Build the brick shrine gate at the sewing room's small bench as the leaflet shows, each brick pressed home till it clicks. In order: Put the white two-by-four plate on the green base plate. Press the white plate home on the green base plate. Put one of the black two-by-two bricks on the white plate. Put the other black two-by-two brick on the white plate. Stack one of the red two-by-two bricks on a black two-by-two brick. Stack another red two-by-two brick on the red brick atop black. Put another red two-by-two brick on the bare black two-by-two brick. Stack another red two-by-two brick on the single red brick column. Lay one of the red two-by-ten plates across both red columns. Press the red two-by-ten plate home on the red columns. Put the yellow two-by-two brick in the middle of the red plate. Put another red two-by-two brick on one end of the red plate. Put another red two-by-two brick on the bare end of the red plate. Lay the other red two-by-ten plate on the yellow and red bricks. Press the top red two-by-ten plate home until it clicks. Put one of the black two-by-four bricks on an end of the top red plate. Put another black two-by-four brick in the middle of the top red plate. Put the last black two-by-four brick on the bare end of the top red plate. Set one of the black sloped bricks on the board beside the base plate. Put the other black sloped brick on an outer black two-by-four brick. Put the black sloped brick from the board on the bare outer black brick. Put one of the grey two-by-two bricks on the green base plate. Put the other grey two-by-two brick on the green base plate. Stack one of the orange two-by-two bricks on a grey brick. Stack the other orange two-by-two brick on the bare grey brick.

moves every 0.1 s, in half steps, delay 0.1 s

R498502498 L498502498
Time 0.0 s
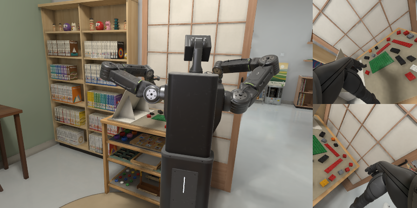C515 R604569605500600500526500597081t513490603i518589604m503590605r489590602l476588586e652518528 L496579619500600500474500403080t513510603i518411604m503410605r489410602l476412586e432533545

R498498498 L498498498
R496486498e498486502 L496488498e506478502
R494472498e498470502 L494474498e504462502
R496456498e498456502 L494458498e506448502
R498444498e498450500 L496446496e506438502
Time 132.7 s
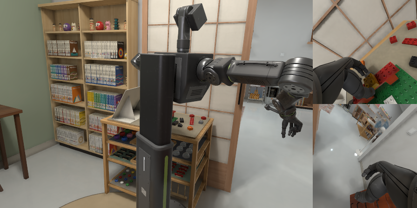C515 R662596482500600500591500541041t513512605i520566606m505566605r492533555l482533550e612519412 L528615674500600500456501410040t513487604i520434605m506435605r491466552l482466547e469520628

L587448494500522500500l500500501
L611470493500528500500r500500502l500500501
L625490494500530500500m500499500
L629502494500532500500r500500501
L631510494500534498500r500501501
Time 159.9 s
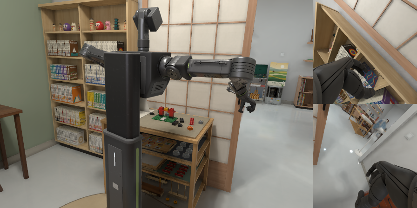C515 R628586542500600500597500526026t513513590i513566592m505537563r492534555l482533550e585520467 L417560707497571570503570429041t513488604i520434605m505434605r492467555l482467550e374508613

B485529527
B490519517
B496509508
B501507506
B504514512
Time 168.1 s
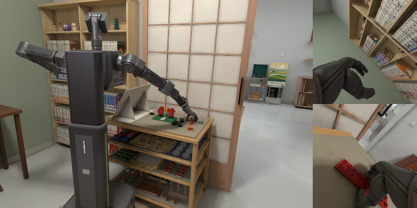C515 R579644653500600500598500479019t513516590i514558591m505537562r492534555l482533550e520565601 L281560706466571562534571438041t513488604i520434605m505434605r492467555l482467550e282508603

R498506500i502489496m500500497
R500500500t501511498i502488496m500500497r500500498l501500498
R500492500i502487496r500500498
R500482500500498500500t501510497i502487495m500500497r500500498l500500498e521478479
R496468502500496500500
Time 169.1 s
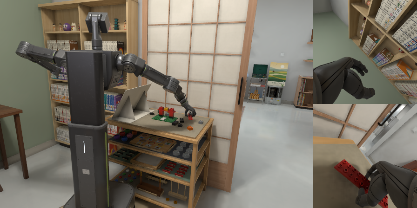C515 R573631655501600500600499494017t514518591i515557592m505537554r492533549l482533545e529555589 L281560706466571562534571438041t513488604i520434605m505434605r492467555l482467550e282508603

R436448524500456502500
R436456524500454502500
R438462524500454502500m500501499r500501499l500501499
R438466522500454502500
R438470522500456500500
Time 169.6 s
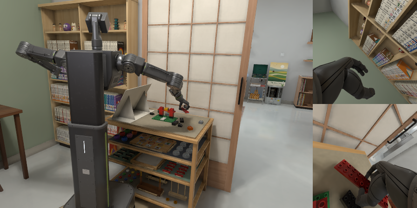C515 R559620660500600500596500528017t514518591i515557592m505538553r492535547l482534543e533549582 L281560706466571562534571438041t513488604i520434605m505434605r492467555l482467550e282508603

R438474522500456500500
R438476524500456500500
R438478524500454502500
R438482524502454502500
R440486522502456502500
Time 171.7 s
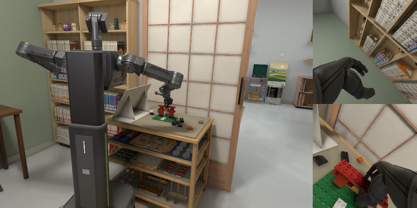C515 R526619674496600500544501590017t514518591i515557592m505538552r492535547l482535543e533549583 L281560706466571562534571438041t513488604i520434605m505434605r492467555l482467550e282508603

R502510500
R502510500
R504508498
hold
R504504498
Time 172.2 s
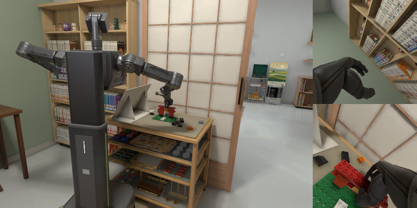C515 R526620674495600500544502590017t514518591i515557592m505538552r492535547l482535543e532549584 L281560706466571562534571438041t513488604i520434605m505434605r492467555l482467550e282508603

R502504502
R500504502
R496506500
R496506496
R498506494
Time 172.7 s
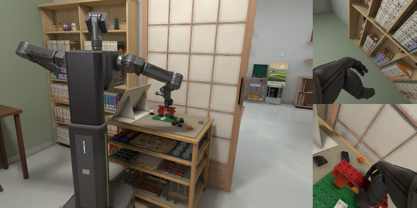C515 R526620674496600500544502590017t514518591i514557592m505538552r492535547l482535543e532550584 L281560706466571562534571438041t513488604i520434605m505434605r492467555l482467550e282508603

R500506496
R502508496
R502510498
R500512498
hold
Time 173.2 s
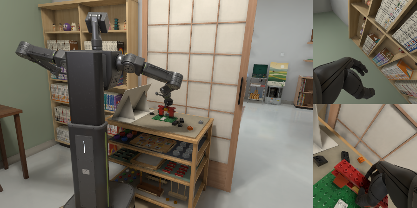C515 R526620674496600501544501590017t514518591i515557591m505538552r492535547l482535543e532550584 L280560706466571562534571438041t513488604i520434605m505434605r492467555l482467550e282508603

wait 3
Rt500507498i501491498r500501500
Rt500502499i500497499
Rt500499500i500500499r500499500
Rt500498500i500501500r500499500
Rt500497500i500501500
Rt500497500i500502500
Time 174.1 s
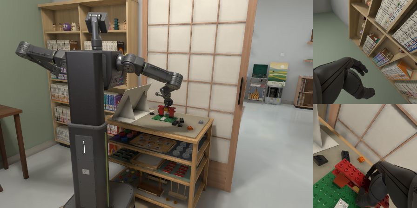C515 R526621674496600500544502590019t514517591i514559591m505538552r492535547l482535543e532550584 L281560706466571562534571438041t513488604i520434605m505434605r492467555l482467550e282508603

hold
hold
R500500498t500501500i500502500m500499504r500499503l500500502
R500494498m500498506l500499503
R500486498t499501500m500499507r500499506l500498505
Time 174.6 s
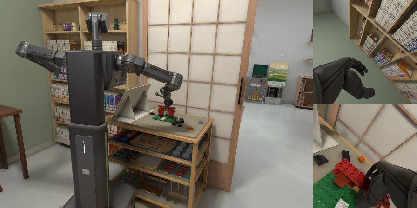C515 R526621674495600500544502590021t514515591i514562591m505537556r492534549l482534545e532550584 L281560706466571562534571438041t513488604i520434605m505434605r492467555l482467550e282508603

R500478498500500498500i499501501m500500505
R500474498500500494500m500500504l500500502
R498482498500500494500r499500502l501500502
R498492498500502494500
R498498498
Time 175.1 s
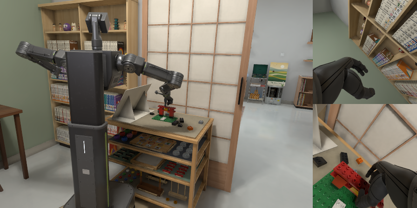C515 R526617674499600500544500590021t513516591i513563592m505536562r491533555l482533549e533548583 L281560706466571562534571438041t513488604i520434605m505434605r492467555l482467550e282508603

hold
R500502498500500498500r500500501
Rt501503500i501497500
Rt501509500i501491500
Rt500505500i500498499
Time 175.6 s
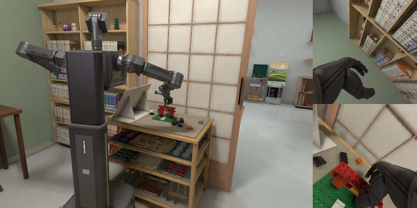C515 R526617674500600500544500590016t514519591i514559592m505536562r491533556l482533550e533549583 L281560706466571562534571438041t513488604i520434605m505434605r492467555l482467550e282508603

Rt500505499i500496498m500500499r500501499l500500499
Rt500500499i500496500m500500501r500501500l500500501
Rt501500500l500500501
Rt500501501i500497501
Rt500503500
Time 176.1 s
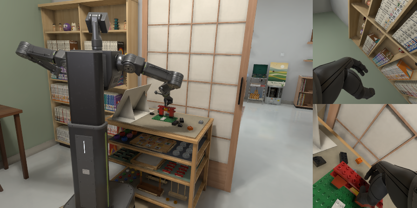C515 R526617674500600500544500590010t514523591i515554592m505536563r491534556l482533550e533549583 L281560706466571562534571438041t513488604i520434605m505434605r492467555l482467550e282508603

Rt500502500
Rt500505498i501494497m500501498r500500499l500500499
R500502498t500501500i500499500m500501500r500499500
R500510498t500502499i500497499
R500518498t500500501i499502501m500500501
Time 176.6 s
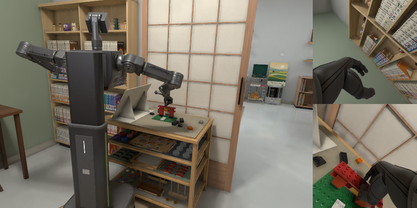C515 R526617674500600500544500590005t514527590i515551591m505537562r491533555l482533550e533549583 L281560706466571562534571438041t513488604i520434605m505434605r492467555l482467550e282508603

R498524498l501500500
R498528498
R498534498i499503502
R500540498
R500540498t500498502
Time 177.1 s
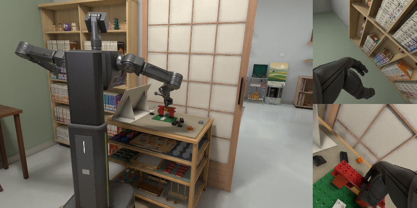C515 R526619674500600502545498589003t514528588i515551589m505537562r491533556l482533550e532550584 L280560706467571562534571438041t513488604i520434605m505434605r492467555l482467550e282508603

R500534498t501501501i500499501m500500499r500501499
R500518498t501505500i500496501m500500497r500500497l500500498
R500504498t501509498i501492499
R500484498t501509498m500500497l500500498
R498464496r500500498
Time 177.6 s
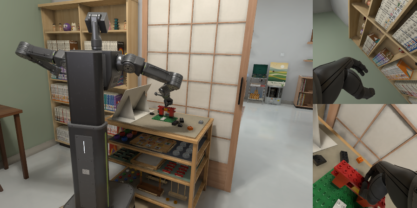C515 R526619674500600501544499590000t515535586i516545588m505537559r492533553l482533548e532550584 L281560707466571562534570437041t513488604i520434605m505434605r492467555l482467550e282508603

R498446496t500497501i499503501r500500499
R498442496t499487505i498513503m500500502r500500501l500500501
R500452498t498480504i497520503m500500502r500501503
R500470500t499483503m500500502
R500486498t499489501i499509501m500500503r500500502l500500501
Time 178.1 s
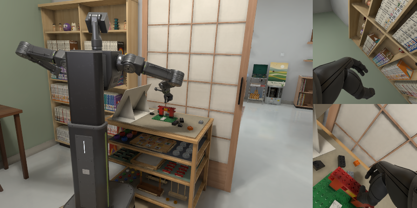C515 R526609674500600501544499590020t514517591i514563591m505537560r492534555l482533548e534545582 L281560706466571562534571438041t513488604i520434605m505434605r492467555l482467550e282508603

Rt500495499m500500502r500500501l500500501
Rl500500501
R500502498
Rl501500501
hold
Rt501498503i500503504m500500503
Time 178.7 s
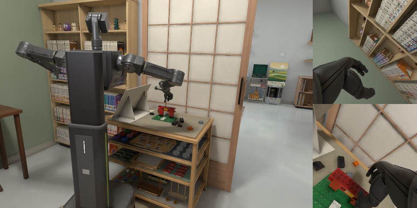C515 R526608674500600500544500590026t514513590i513566592m505537562r492534556l482533550e534545582 L281560706466571562534571438041t513488604i520434605m505434605r492467555l482467550e282508603

Rt500494510i501510511m499504519
Rt500486513i502518512m499524537
Rt498480509i504518507m500544536
Rt499484503i505508502m501546521
Ri505504500m501528505
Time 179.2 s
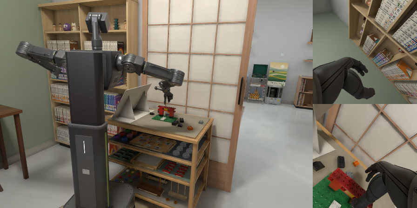C515 R526608674500600500544500590077t513492604i517588605m505576605r492534556l482533550e534545582 L281560706466571562534571438041t513488604i520434605m505434605r492467555l482467550e282508603

Rm501514500
hold
hold
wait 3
R504496496500504500500t499510501i500492501m500494500
R510492493500510500500t499516501i500486501m500489500
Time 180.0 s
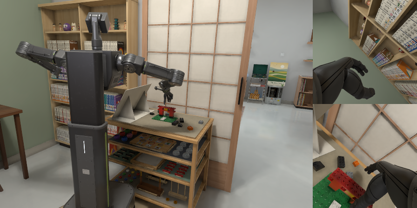C515 R526608674500600500545500590081t513490603i520589604m506589605r492534556l482533550e534545582 L281560706466571562534571438041t513488604i520434605m505434605r492467555l482467550e282508603

R519492485500520500500t500516501i500486500m500487500
R527496478500530500500t500513500i500488500m500488500
R536502472500538500500t500507500i500495500m500488500
R542506469500544500500t500505500i500494500m500495500
R544512467500546500500m500495500
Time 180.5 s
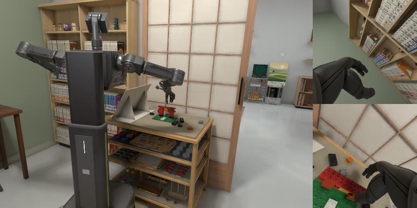C515 R532607670500600500564500577046t513511604i520570605m506570605r492534556l482533550e535543580 L281560706466571562534571438041t513488604i520434605m505434605r492467555l482467550e282508603

R544514467500548500500t500503500i500498500m500499500
R542518467500548500500t501511499i499496500m500495499r500500498l500500499
R542520469500546500500t500501500i500499500m500499500r500500499l499500500
R544522469498546500500t500497500m500499500r500500501l500500501
R544524469498546500500r500500501l500500501e500500506
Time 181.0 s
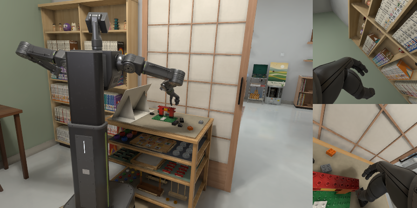C515 R542610663499600500587500550039t513515604i520566605m505566605r492534555l482533550e535544579 L281560706466571562534571438041t513488604i520434605m505434605r492467555l482467550e282508603

R544528467498548498500
R542530467500548498500t500499500
R542536467500548498500
R542542469500546500500
R542552471500544500500
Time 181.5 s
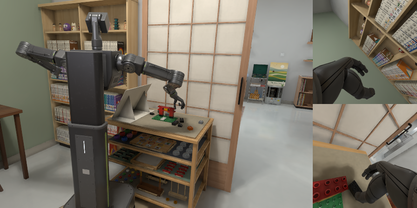C515 R551617656500600500599500516041t513512604i520566605m505566605r492534556l482533550e534547581 L281560706466571562534571438041t513488604i520434605m505434605r492467555l482467550e282508603

R538558472500538500500
R525556480500528500500
R515546487500516498500
R506530492500508498500
hold
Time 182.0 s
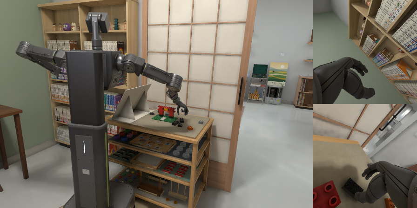C515 R557627653500600500600500497041t513512604i520566605m505566605r492534556l482533550e531552584 L281560706466571562534571438041t513488604i520434605m505434605r492467555l482467550e282508603

hold
hold
R500510502
R500520506
R499538508
